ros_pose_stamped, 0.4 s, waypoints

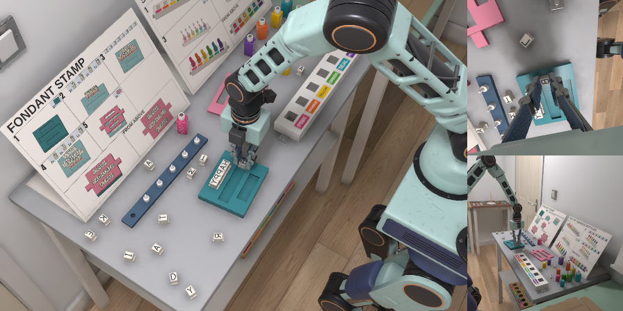R 447 118 44, 0 0 -100, -99 -13 0, 18. Base. Camera 75 722 1156, 30 -45 -84, -83 -55 0
pose: {position: {x: 0.4469, y: 0.1183, z: 0.0441}, orientation: {x: -0.752, y: 0.659, z: 0.000, w: 0.002}}
gripper: {position: 0.0179}
base: {forward: 0.0000, left: 0.0000, turn_left: 0.000}

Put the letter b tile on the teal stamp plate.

pose: {position: {x: 0.4469, y: 0.1183, z: 0.0421}, orientation: {x: -0.754, y: 0.657, z: 0.000, w: 0.003}}
gripper: {position: 0.0329}
base: {forward: -0.0001, left: -0.0001, turn_left: 0.000}
